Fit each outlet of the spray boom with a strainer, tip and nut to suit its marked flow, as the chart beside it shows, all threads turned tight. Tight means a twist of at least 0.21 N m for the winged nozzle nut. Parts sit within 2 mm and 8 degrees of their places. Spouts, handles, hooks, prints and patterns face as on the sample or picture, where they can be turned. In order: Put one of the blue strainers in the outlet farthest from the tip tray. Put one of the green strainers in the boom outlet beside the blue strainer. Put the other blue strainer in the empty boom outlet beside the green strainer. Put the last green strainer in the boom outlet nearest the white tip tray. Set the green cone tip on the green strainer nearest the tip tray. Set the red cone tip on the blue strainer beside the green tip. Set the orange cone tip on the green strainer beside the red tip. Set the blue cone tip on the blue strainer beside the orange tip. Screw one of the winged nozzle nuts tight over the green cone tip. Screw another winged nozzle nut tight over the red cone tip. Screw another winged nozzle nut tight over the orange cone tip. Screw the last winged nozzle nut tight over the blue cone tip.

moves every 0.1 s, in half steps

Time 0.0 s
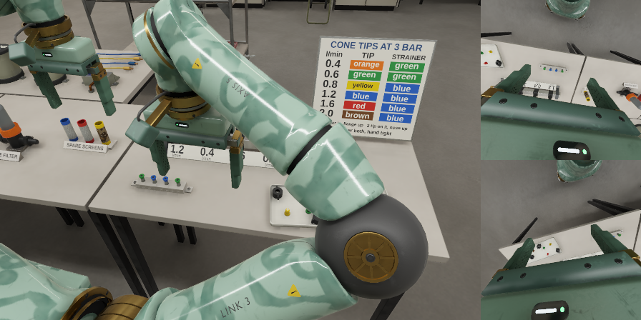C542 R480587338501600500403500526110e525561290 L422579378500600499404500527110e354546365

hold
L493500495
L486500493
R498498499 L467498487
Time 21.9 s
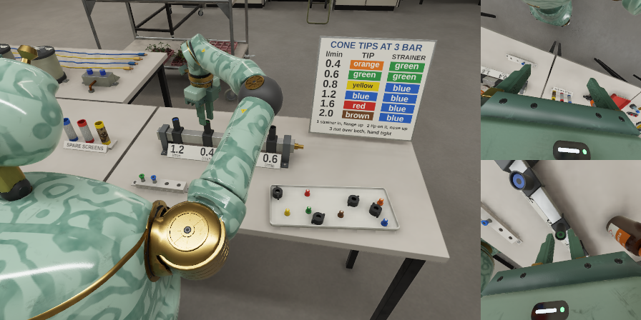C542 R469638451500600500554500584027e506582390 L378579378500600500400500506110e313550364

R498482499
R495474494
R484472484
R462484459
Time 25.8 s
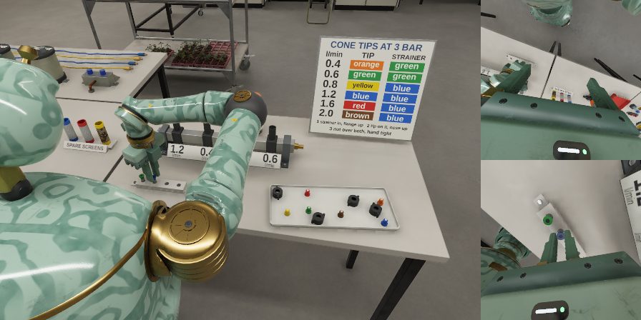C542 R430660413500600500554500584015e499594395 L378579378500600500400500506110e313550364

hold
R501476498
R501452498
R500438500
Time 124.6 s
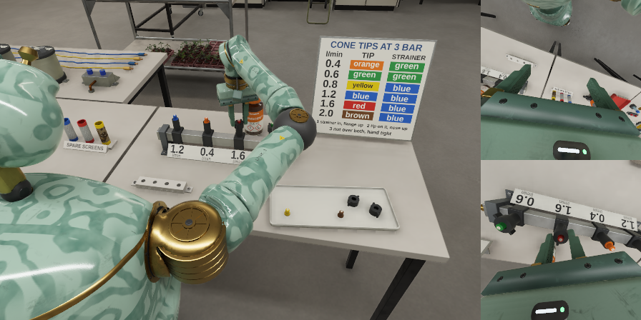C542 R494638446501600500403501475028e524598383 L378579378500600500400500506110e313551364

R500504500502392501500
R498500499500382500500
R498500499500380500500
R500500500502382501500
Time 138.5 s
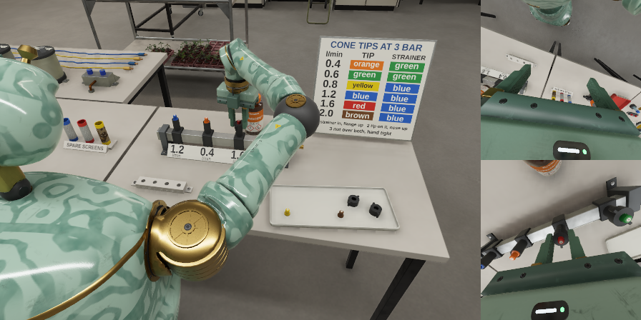C542 R494640446500600500594500466028e524589381 L378579378500600500400500506110e313550364

hold
R501498498500500500490
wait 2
R501500498500538500500
R500500500500578500500
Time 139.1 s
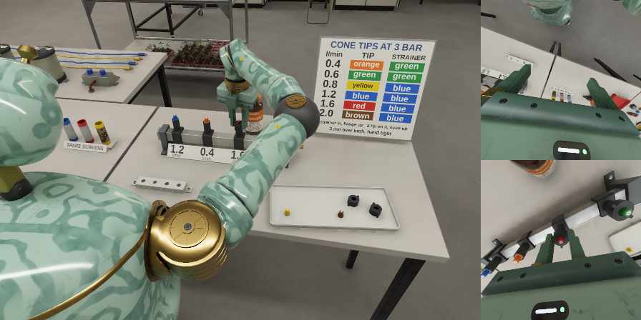C542 R494640446500600500586500449028e524589381 L378579378500600500400500506110e313550364

R500500500500604500500
R500500500500614500500
R502500501499620502500e502524504
R502500501499622502500
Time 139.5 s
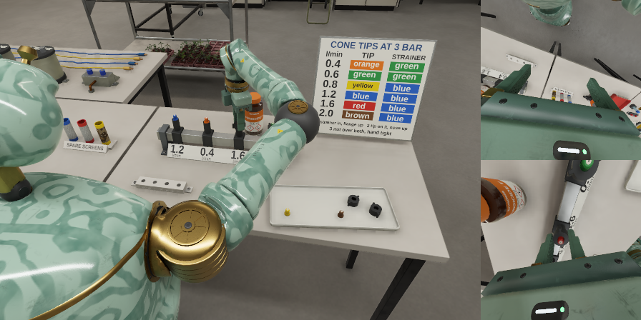C542 R494640446500600500519500402028e524593381 L378579378500600500400500506110e313550364

R502500501498622499500
R502500501497620501500
R501500503497622501500
R501500503497618501500
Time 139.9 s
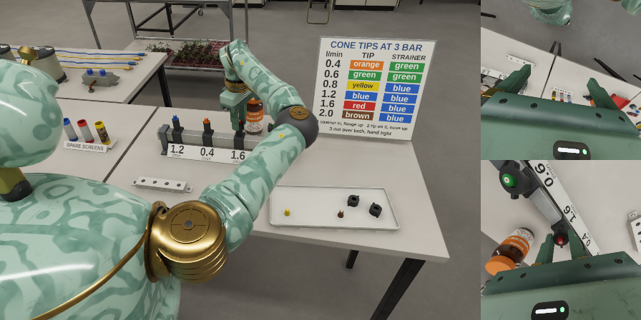C542 R494640446501600500436501423028e524596382 L378579378500600500400500506110e313550364

R501500503499606502500
R501500503499586502500
R502500501500552500500
R502500501500520500500
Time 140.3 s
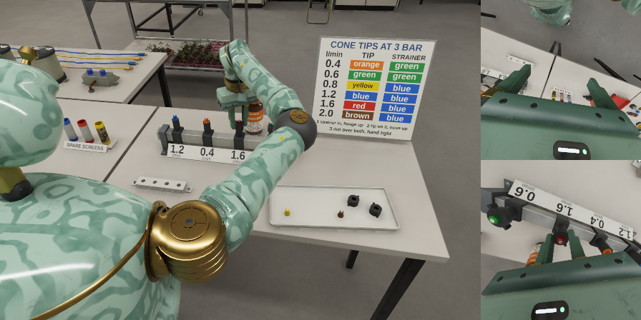C542 R494640447500600501408501462028e524599383 L378579378500600500400500506110e313551364

hold
hold
R503500499500504500511
hold
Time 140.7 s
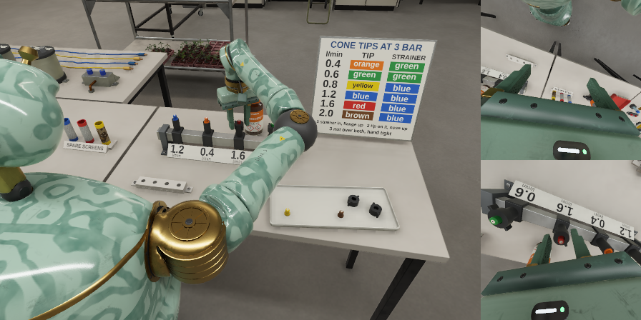C542 R494640447500600501407501463038e524599382 L378579378500600500400500506110e313551364

hold
hold
hold
hold
R498474499
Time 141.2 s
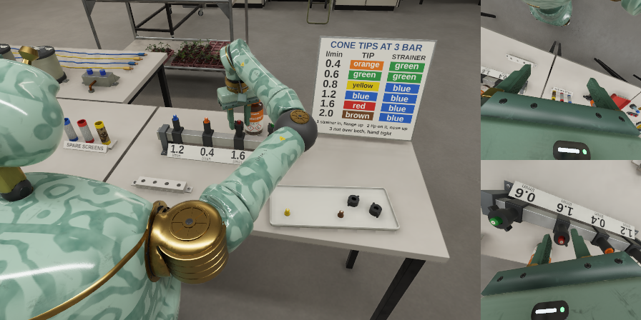C542 R494640447500600500407500464038e524599382 L378579378500600500400500506110e313551364

R502448497
R517446485500496500500
R538460470500488500500
R567478452500464500500
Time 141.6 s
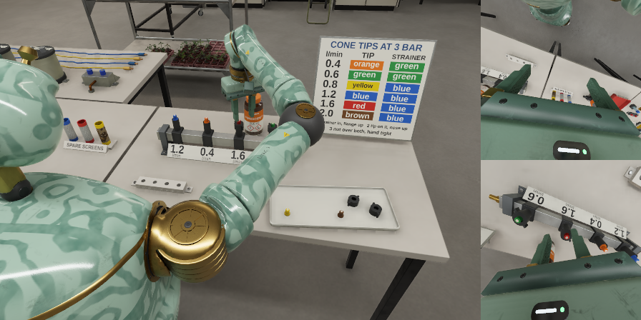C542 R499630443500600501410501457038e527593380 L378579378500600500400500506110e313551364

R591494434500438500500
R603504425500416500500
R607508423500404500500
R608512421500400500500
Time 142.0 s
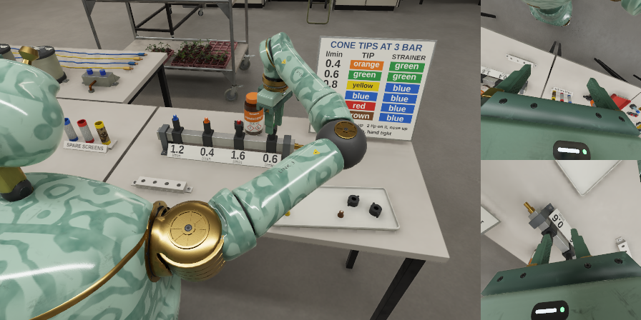C542 R521631427500600501451500413038e542592363 L378579378500600500400500506110e313551364

R607512423500400500500
R607512423500400500500
R604512423501400498500
R604514423501400498500
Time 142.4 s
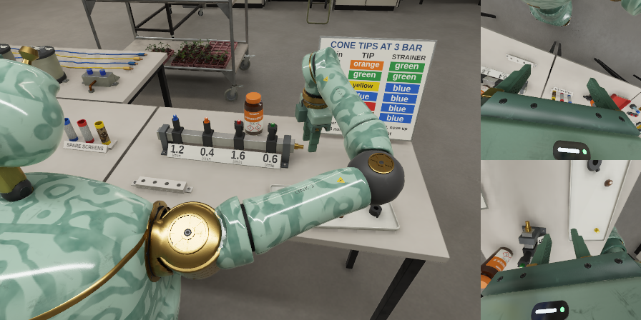C542 R544634411500600501523501403038e551594343 L378579378500600500400500506110e313551364

R607518423501400498500
R604528426501400498500
R598538429499402497500
R579554442499416497500
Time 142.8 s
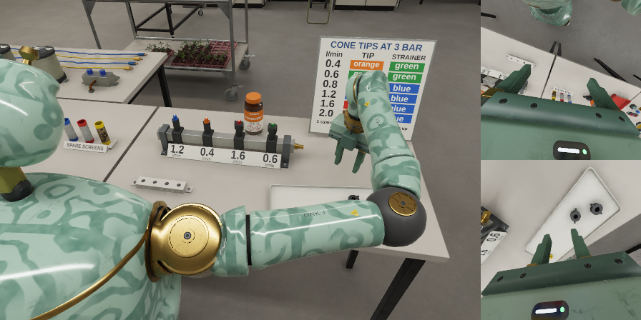C542 R563640397500600500576501435038e555600327 L379579378500600500400500506110e313551364

R557568459501434498500
R531570480501458498500
R509560494501480498500
R500544500
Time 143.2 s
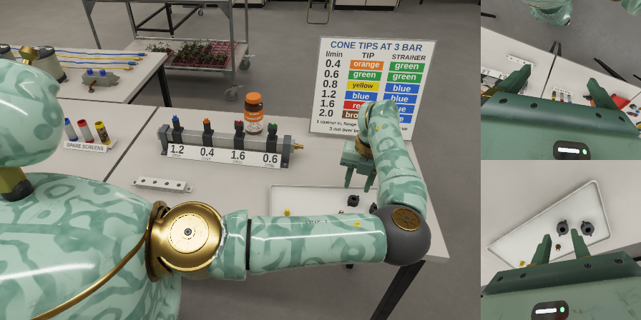C542 R570655391500600500594500465038e555604321 L379579378500600500400500506110e313551364

R500526500500498500500
hold
R500502500
hold
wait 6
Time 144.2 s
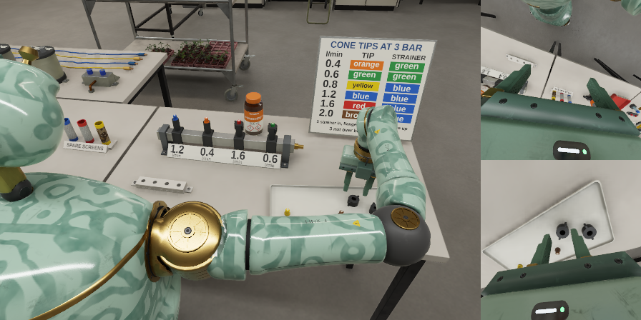C542 R570657392500600500594500466038e555604321 L378579378500600500400500506110e313551364

R501508496
R500518493
R500530493
R500536493
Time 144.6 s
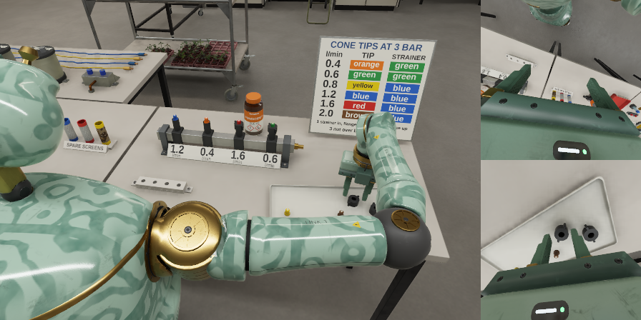C542 R571662390500600500594500466038e555605320 L378579378500600500400500506110e313551364

R501530496
R501520498498500499494
R500510500
R498504499500500500494
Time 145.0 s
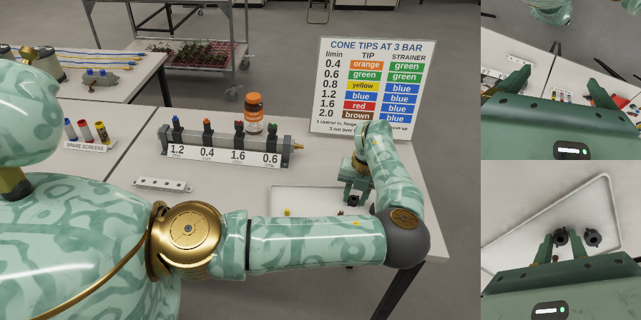C542 R571666390500600499594500466028e555605320 L378579378500600500400500506110e313551364

hold
R500500500501500498494
hold
R500500500
hold
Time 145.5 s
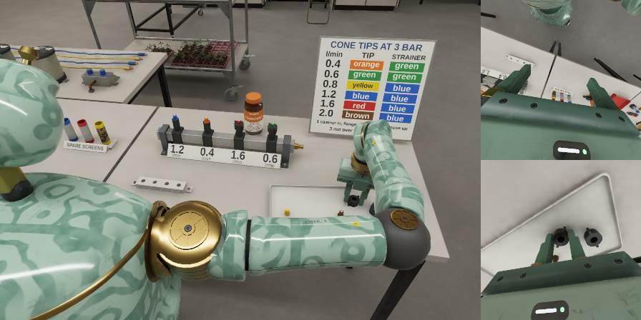C542 R571666390501600500594499466028e555605320 L378579378500600500400500506110e313551364

hold
R500476500
R500452500
R498436499499498502500
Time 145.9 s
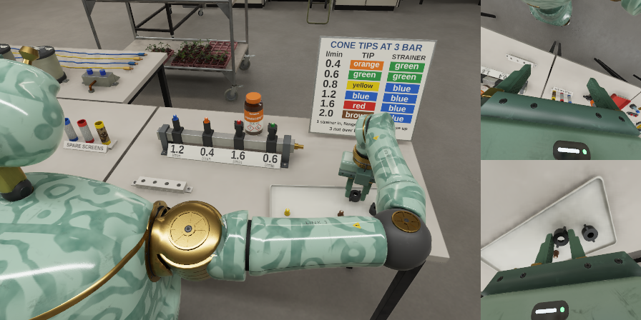C542 R571660390501600500594499466028e555605320 L379579378500600500400500506110e313551364

R496428499499490502500
R476416513500470500500
R451410529500446500500
R423422549500420500500
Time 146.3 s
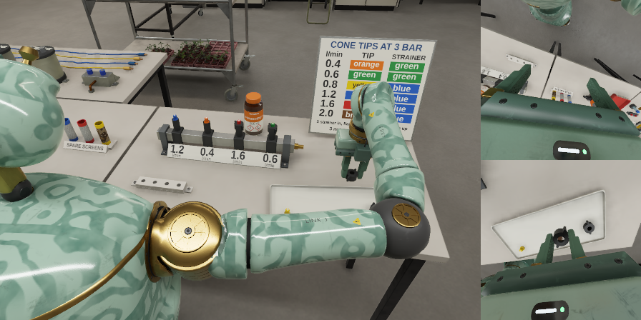C542 R564642394500600500600500494028e555602323 L379579378500600500400499506110e313550364

R405444561500402500500e494464561 Le500498500
R396462567500394500500
R392470569500394500500
R390480568500394500500
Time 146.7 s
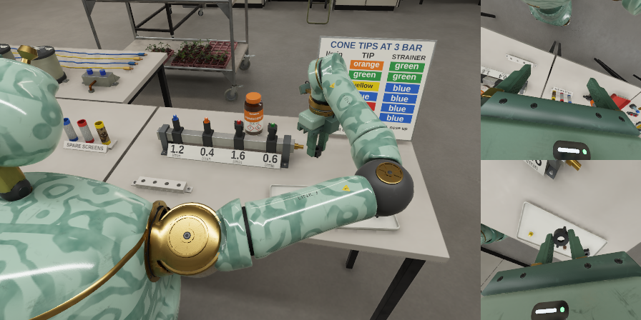C542 R541634409501600499576499565028e553595337 L378579378499600500400499506110e313550364

R389480569501392503500
R389482569501392503500
R388482571502392501500
R388482571502394501500
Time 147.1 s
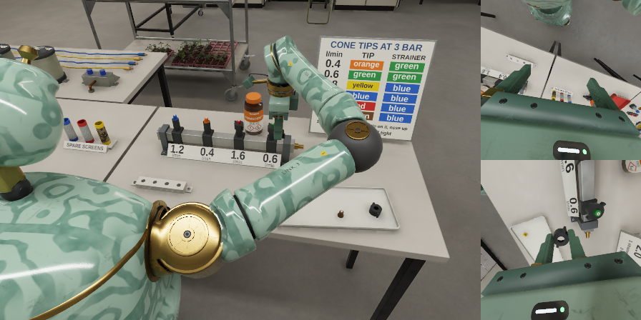C542 R518630424501600499506500600028e545587355 L379579378499600500400499506110e313550364

R388482571501392503500
R389482569501392503500
R391482570503394502500
R388484571503394502500
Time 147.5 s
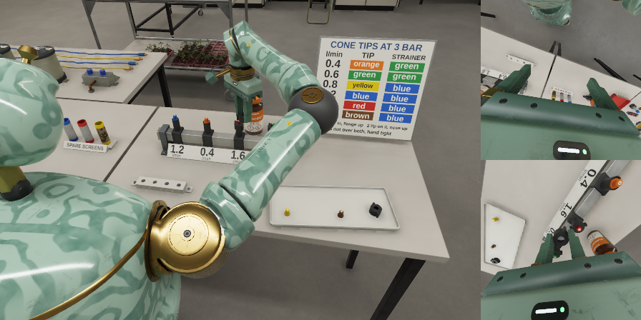C542 R495626439501600500434501575028e530581373 L378579378499600500400499506110e313550364

R391486570502396501500
R399490566502414501500
R409496558502438501500
R428508545502464501500
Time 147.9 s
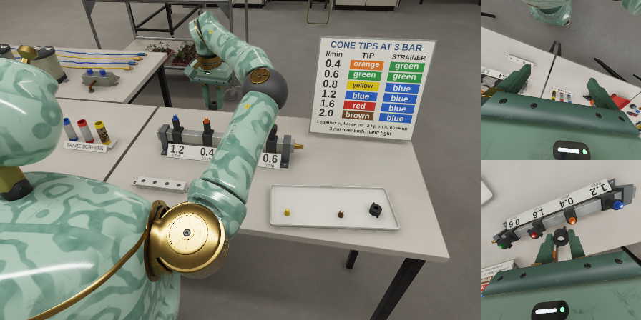C542 R476624450501600499405501531028e508577387 L378579378500600500400500506110e313550364

R448516532502482501500e436492522
R475520519e468494507
R493516507e492500502
R502514501502500501500
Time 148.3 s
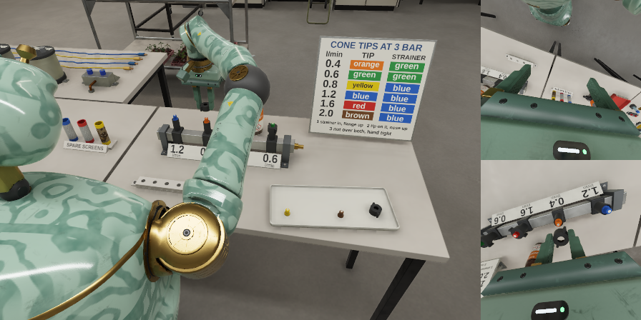C542 R469629455501600499403501523028e500577390 L378579378500600500400500506110e313550364

hold
hold
hold
hold
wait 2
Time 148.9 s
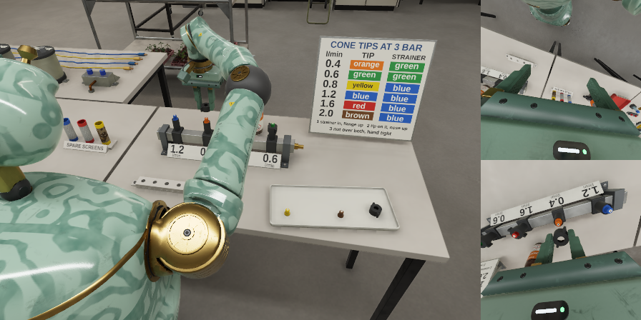C542 R469629455500600500403500523028e500577390 L378579378500600500400500506110e313550364

hold
R498504492
R497510483
R498520479
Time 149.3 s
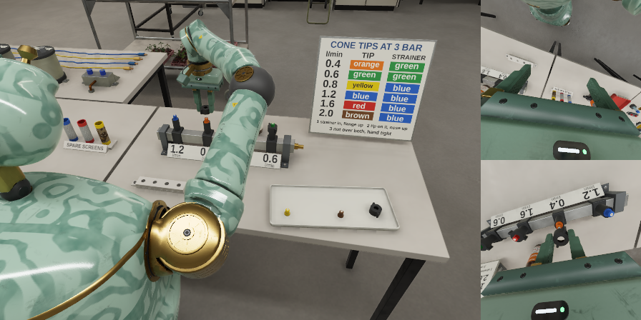C542 R469631453500600500403500523028e502577389 L378579378500600500400500506110e313550364

R500526483
R500526490
R501522496
R499520497
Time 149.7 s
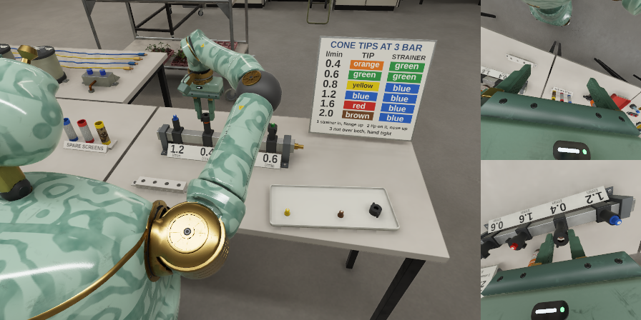C542 R469636451500600500403500523028e505579389 L378579378500600500400500506110e313550364

R500518500
R500516500
R500514500
hold
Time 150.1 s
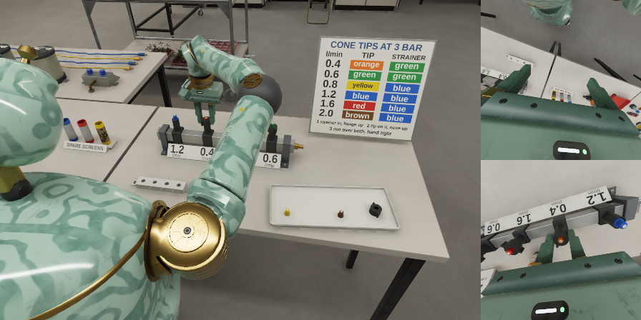C542 R469639451500600500403500522028e506581389 L378579378500600500400500506110e313550364

hold
hold
R501500498500532500500
R501500498500566500500
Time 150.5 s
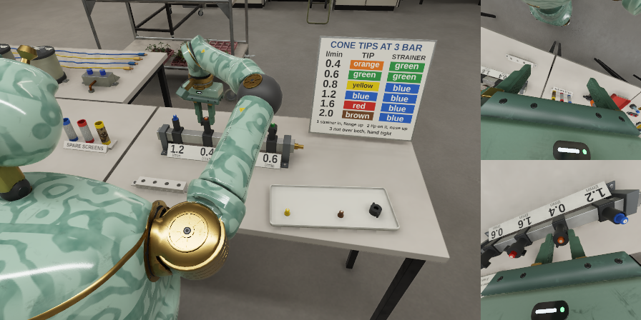C542 R469639451500600500407500538028e506582389 L378579378500600500400500506110e313550364

R501502498500592500500
R501502498500610500500
R501502498498618499500
R501502498497620501500
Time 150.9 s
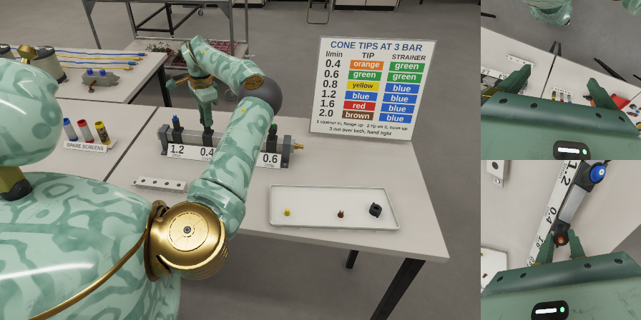C542 R468639451500600500463500593028e506582390 L378579378500600500400500506110e313550364

R501502498499622502500
R501502498498622499500
R501502498498622499500
R499502497497622501500
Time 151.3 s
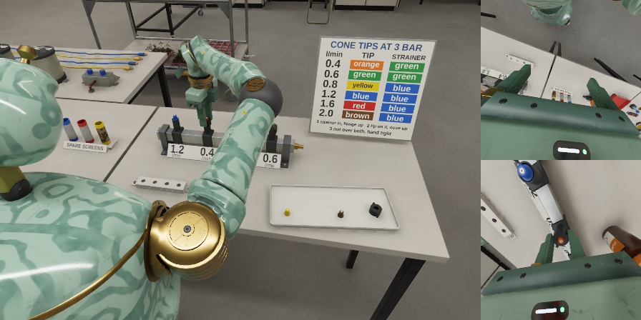C542 R468639451501600501549499587028e506584390 L378579378500600500400500506110e313550364

R499502497499622502500e505518503
R499502497499622502500
R499502497497622501500
R499502497497620501500
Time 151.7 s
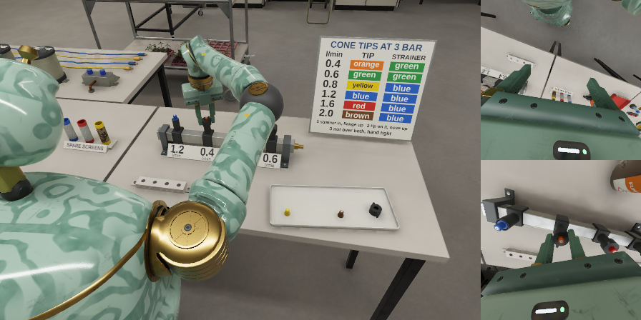C542 R469639452501600500599499516028e507587390 L378579378500600500400500506110e313550364

R499502497499620502500
R499502497499622502500
R499502497499622502500
R499502497499622502500
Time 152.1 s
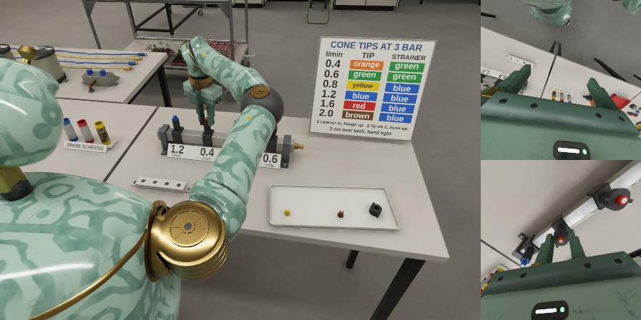C542 R469639452501600500575500433028e507589391 L378579378500600500400500506110e313550364

R499502497499622502500
R498502496499622502500
R498502496497622501500
R498502496497620501500e501524503
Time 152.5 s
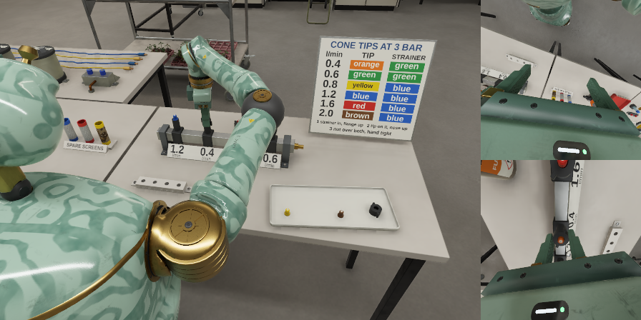C542 R469639451501600500506500400028e508591391 L378579378500600500400500506110e313550364

R498502496497620501500
R498502496497620501500
R498502496497622501500
R498502496497616501500
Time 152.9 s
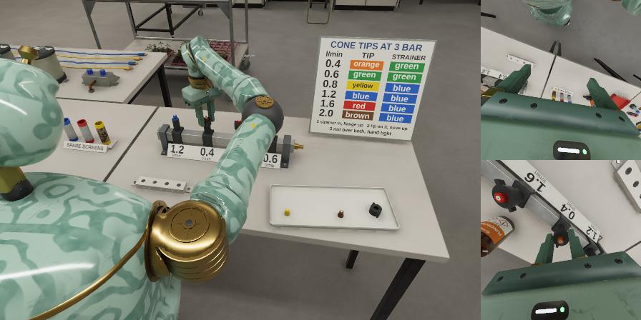C542 R469639451501600501426501433028e508596392 L378579378500600500400500506110e313550364

R499502497499592502500
R499502497499564502500
R499502497499534502500
hold
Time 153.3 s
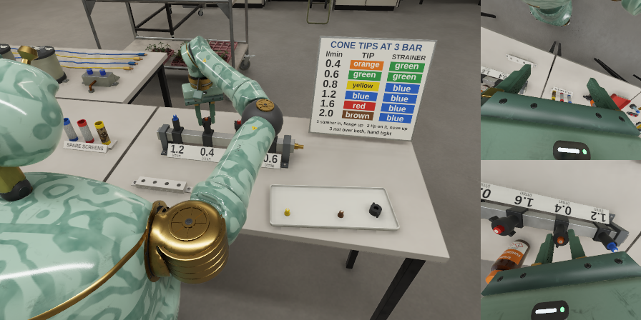C542 R469639451501600501403501478028e507598392 L378579378500600500400500506110e313550364

hold
R499502497499496502519
R499502497499490502500
R499500497499466502500
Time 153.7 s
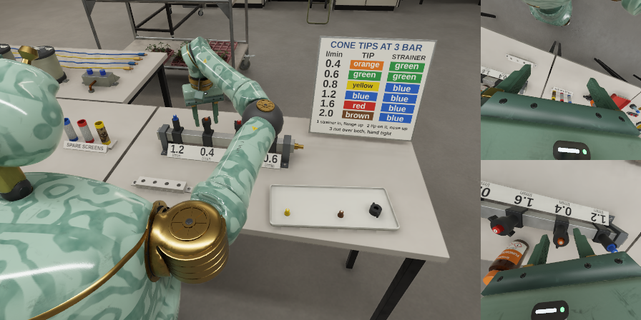C542 R469640451500600500404500472047e507598392 L378579378500600500400500506110e313550364

R498498499500438500500
R500498500502410501500
R500498500502390501500
R500498500502382501500
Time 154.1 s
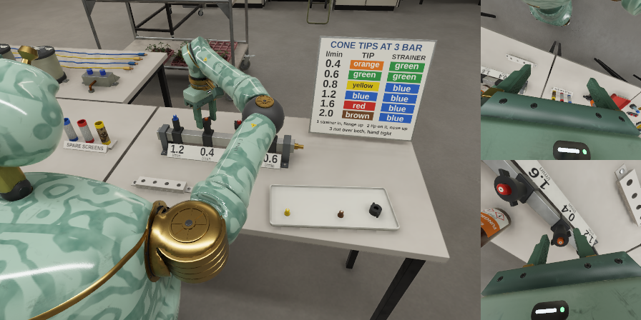C542 R469640451500600500444500417047e508595391 L378579378500600500400500506110e313550364

R500498500500380500500
R500498500500382500500
R500498500502380501500
R500498500502380501500
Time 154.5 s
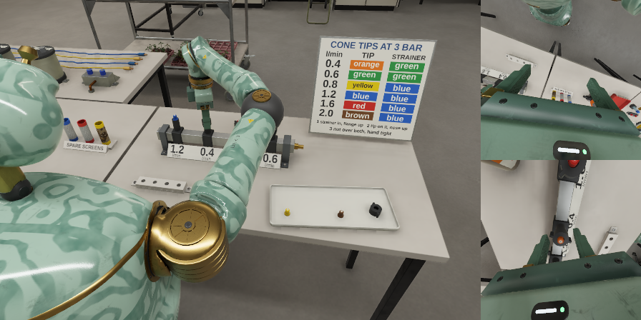C542 R469640451500600500528500404047e507591391 L378579378500600500400500506110e313550364

R500498500503380499500
R500498500503380499500
R501498498502380501500
R501498498500380500500
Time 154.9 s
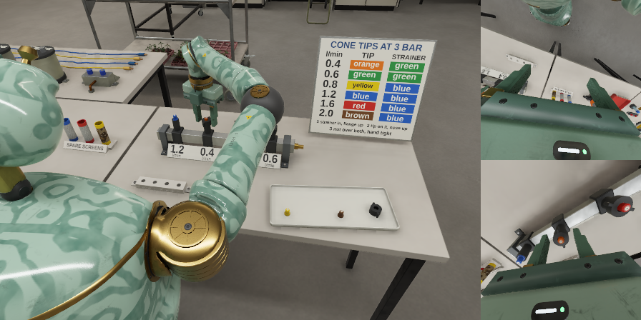C542 R469640451500600500592500461047e507588391 L378579378500600500400500506110e313550364

R498500499500382500500
R498498499502382501500
R501498498502380501500
R501498498502380501500
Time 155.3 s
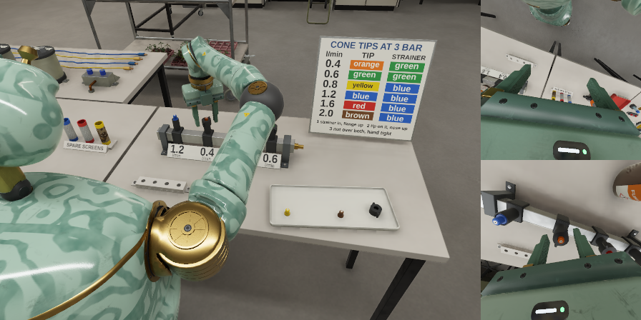C542 R469640451500600500588500547047e507586390 L378579378500600500400500506110e313550364

R500498500500380500500
R500500500500380500500
R500500500502380501500
R501498498502380501500
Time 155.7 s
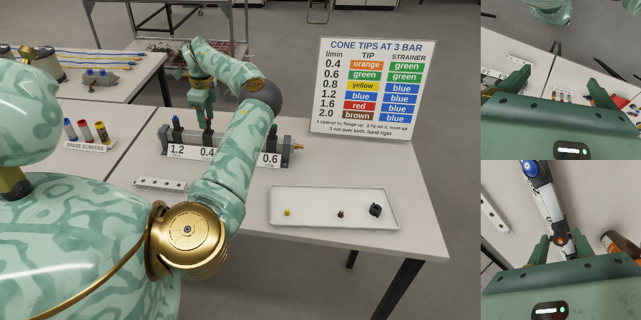C542 R469640452500600500520500598047e506584390 L378579378500600500400500506110e313550364

R501498498502380501500
R498498499501380498500
R498500499500382500500
R500498500500380500500
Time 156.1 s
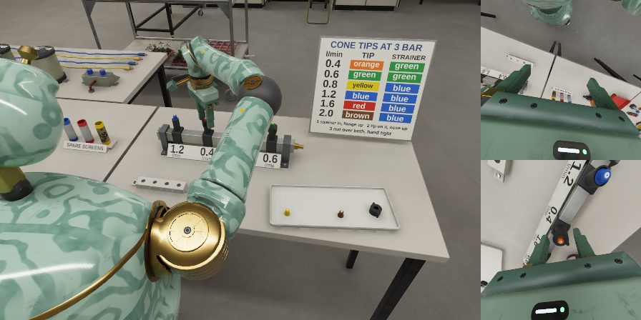C542 R469640451500600500437500578047e506582390 L378579378500600500400500506110e313550364

R500498500502384501500
R498498499502410501500
R501500498500438500477
R501500498500464500500
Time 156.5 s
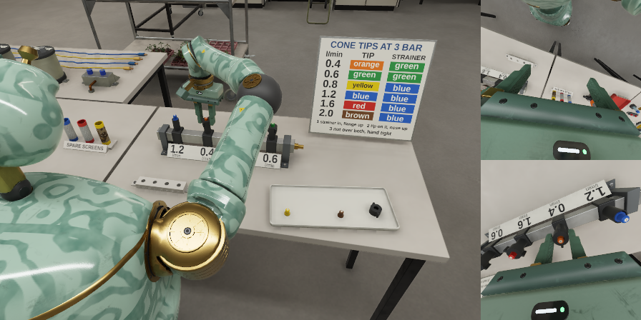C542 R469640451500600500404500529028e506581389 L378579378500600500400500506110e313550364

R498500499500482500500
hold
R498500499500498500500
R501500498500500500494
hold
